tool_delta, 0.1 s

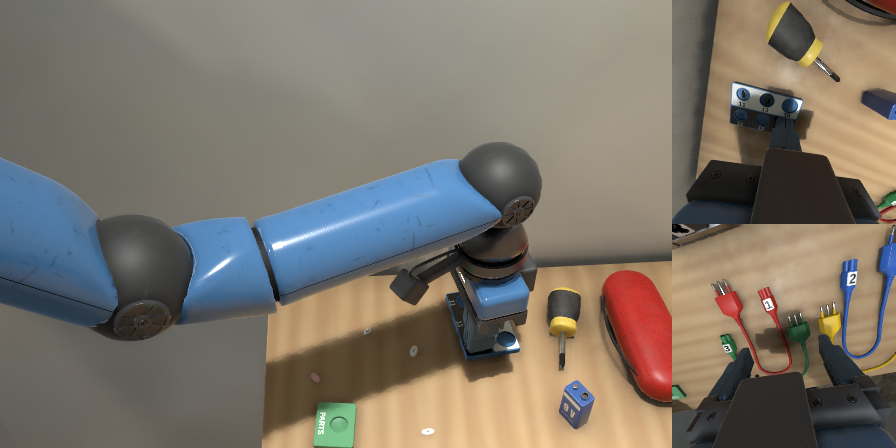R 42 673 132, 0 100 0, -5 0 -100, 94. L 114 717 518, 0 100 0, 24 0 -97, 0. Camera 737, -4 72 69, 100 6 0

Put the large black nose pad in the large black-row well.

R500500500 L500500501500500500509
